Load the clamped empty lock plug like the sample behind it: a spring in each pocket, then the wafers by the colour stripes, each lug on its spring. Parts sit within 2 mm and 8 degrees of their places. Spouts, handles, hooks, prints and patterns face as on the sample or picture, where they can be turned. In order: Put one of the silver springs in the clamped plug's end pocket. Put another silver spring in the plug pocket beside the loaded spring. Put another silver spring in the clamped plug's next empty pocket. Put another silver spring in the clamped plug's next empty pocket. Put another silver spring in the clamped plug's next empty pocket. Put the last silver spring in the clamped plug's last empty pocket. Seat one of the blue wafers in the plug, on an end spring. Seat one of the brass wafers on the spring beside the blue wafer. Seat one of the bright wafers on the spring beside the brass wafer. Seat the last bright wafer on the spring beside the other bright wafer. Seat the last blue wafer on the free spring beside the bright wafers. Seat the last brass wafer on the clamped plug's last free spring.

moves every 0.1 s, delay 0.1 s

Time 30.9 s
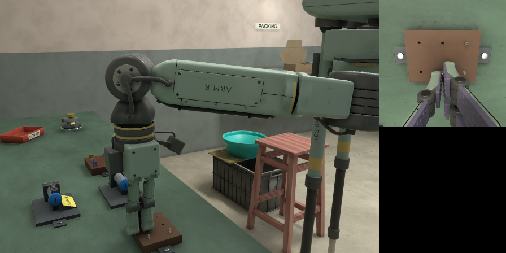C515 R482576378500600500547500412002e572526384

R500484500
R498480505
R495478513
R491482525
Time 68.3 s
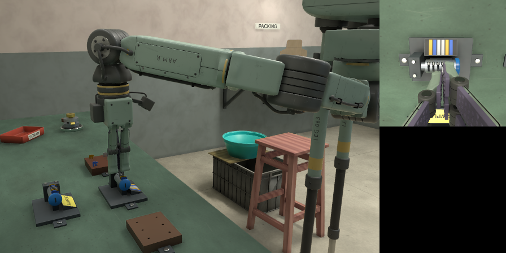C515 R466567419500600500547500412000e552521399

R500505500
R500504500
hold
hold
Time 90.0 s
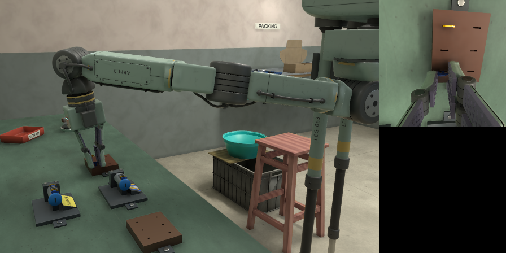C515 R444576451514599507585484550013e526526443

hold
hold
R508499506501502499500
R510499507499502501500
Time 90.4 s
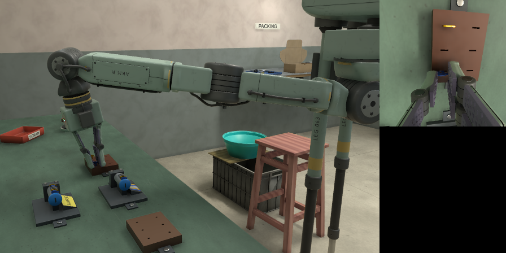C515 R444576451516598508584482550013e524527450

R511500508499503503500
R512500509498502504500
R513501510498502504500
R513501510499502502500e510493480
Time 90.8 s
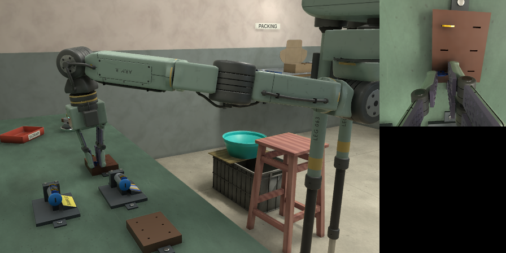C515 R444576451507600504586492550013e529524433

R513500510
R513500510
R513500510502502495500
hold
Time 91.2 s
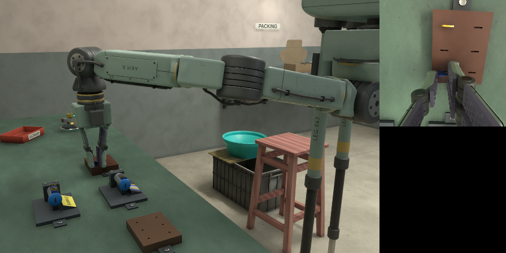C515 R445576451501600501586499551013e532522427

hold
hold
R508501506501502497500
R503501502500502499500
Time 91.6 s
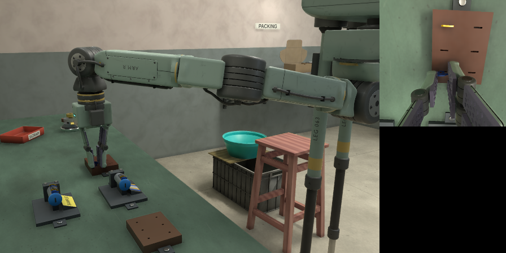C515 R445576451500600500586500551013e532522427

R501501500501502497500
R499501498503501494500
R498501498504501491500
R497501498505500490500
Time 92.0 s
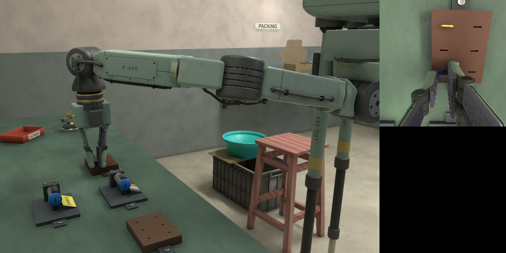C515 R445576451503600502587497549013e531523430

R498501499504500492500
R499501499
hold
hold
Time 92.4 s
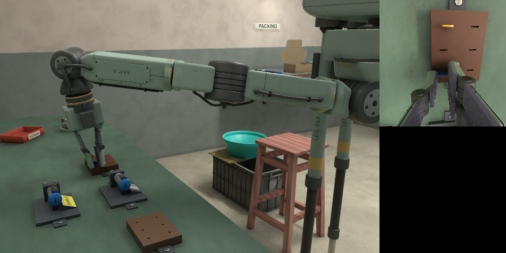C515 R444576451514599507586485548013e525526444

R500501499499500501510
R501501500498500503506
R502502500496499508500
R502502501494499511500
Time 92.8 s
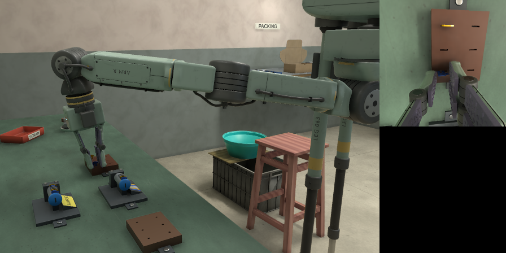C515 R444576451512599506587487548019e526525440

R502502501496500507500
hold
hold
hold
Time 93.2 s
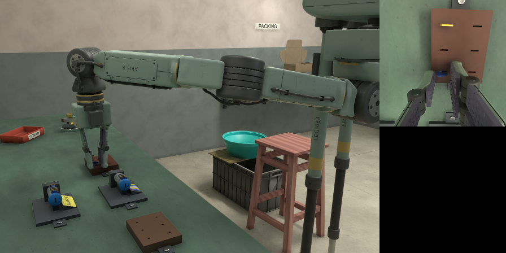C515 R445576451502600500587498549019e531522428

hold
hold
R499501501500500500500
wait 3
R500500501
hold
hold
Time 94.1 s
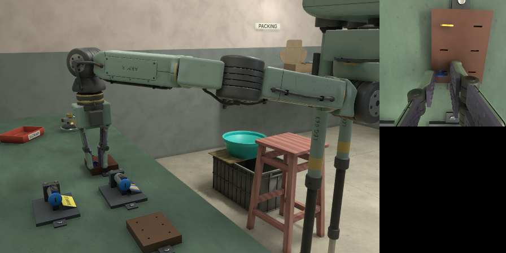C515 R445576451502600500587499549019e531522429

R500499501
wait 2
R499498499
R498497498
R499499499
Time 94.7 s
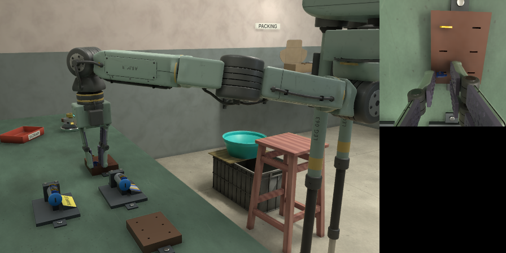C515 R445576452502600500587498549019e531522429

R500501500
R501502500
hold
hold
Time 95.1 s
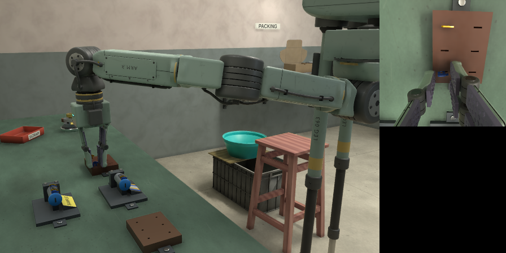C515 R445576451502600500587498549019e531522429

hold
R500500500500500500481
hold
hold
hold
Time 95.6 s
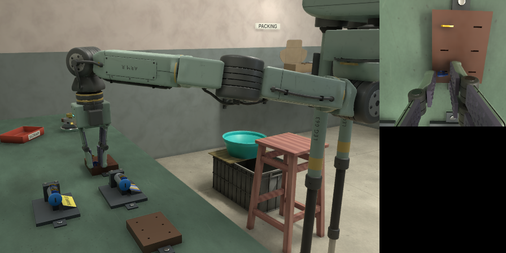C515 R445576451502600500587498549016e531522429

hold
hold
R501500501501500499500
R503500503501500498500
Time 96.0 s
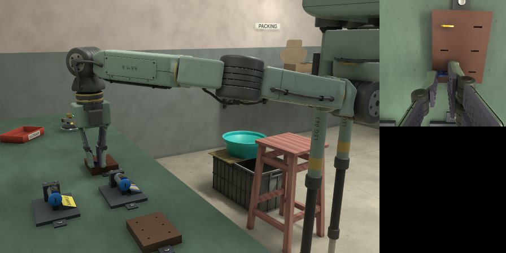C515 R445576451502600500587498549013e531522429

R505499505502500497500
R507499507502500496500
R508499508
hold
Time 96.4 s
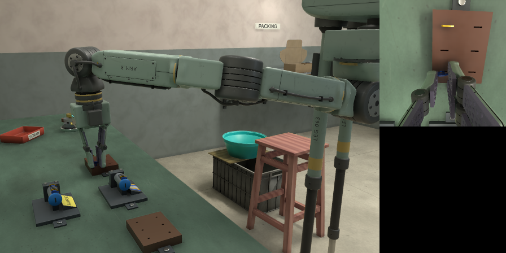C515 R445576451503600501587497550013e531522429

hold
hold
R509499508
hold
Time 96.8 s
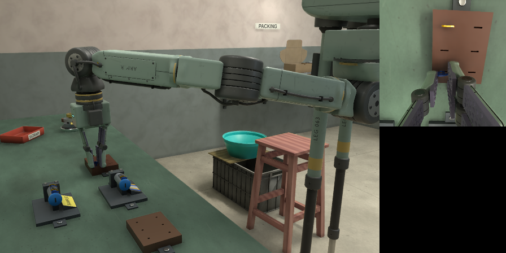C515 R445576451502600501586497550013e531522429

hold
hold
hold
hold
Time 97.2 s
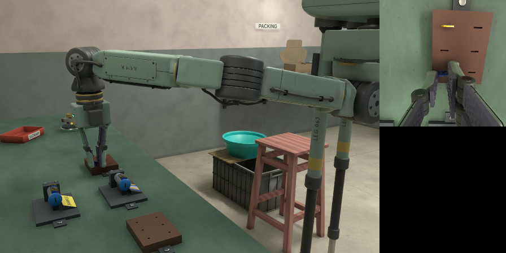C515 R445576451502600501586498551013e531522429

hold
hold
hold
hold
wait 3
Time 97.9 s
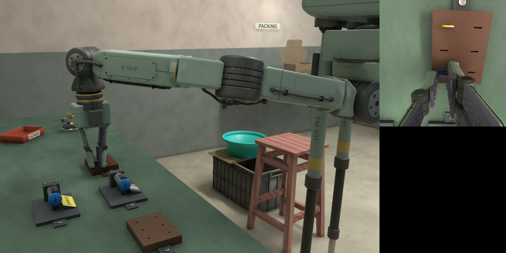C515 R445576451502600501586498551013e531522429

hold
R509499509503502495500
R510499509
hold
hold
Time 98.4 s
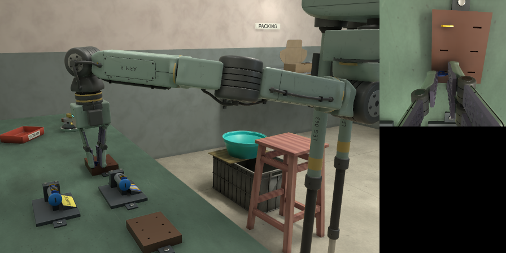C515 R445576451503600502586497550013e531522429

hold
hold
hold
hold
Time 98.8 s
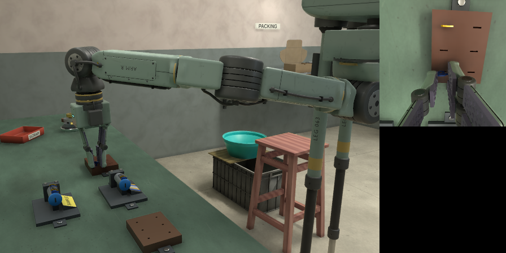C515 R445576451503600502586497550013e531522429

hold
hold
R510500509503502495500
hold
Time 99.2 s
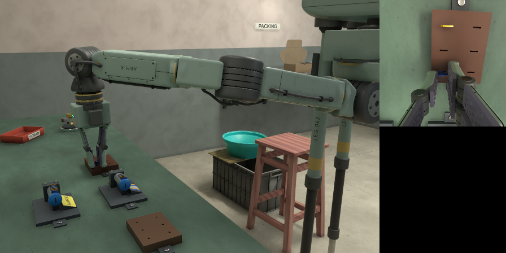C515 R445576451503600502586497550013e531522429

hold
hold
hold
hold
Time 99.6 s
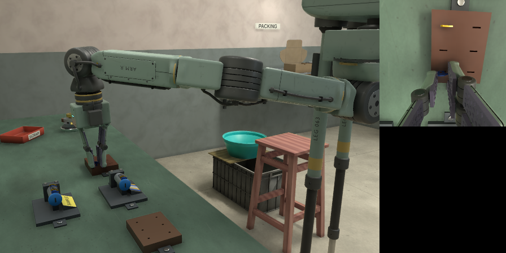C515 R445576451503600502586496550013e531523429

R509500509502502495500
hold
hold
hold
